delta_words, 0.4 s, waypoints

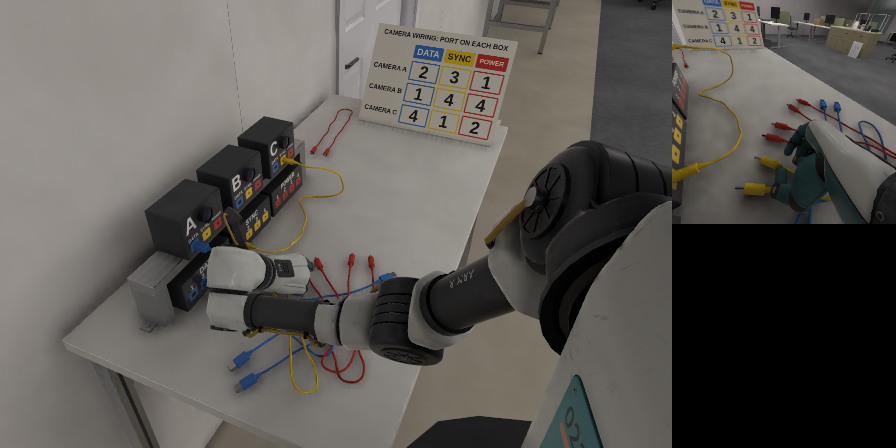R -99 708 724, -16 86 48, 95 -1 32, 10, tips 18 29 107, 18 65 108, 6 43 74, -10 40 66, -22 39 60. Base. Camera 722, 0 62 79, 100 -1 0

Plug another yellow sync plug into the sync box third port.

R left 2 down 16 away 4 tipaway 0 close 1t500501500i500500500m500500501r500500500l500500500 B500500500
